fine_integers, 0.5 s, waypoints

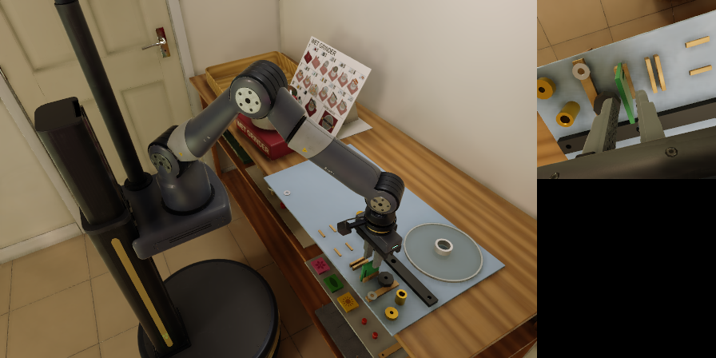R 395 -452 85, 0 0 -100, 0 100 0, 22. Base. Camera -44 -858 841, 31 70 -65, 89 -46 -7
39500,-45247,8450,-30,31408,69,2222,0,0,0

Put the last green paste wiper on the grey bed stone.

39501,-45256,6910,-29,31401,55,2222,-2,4,1
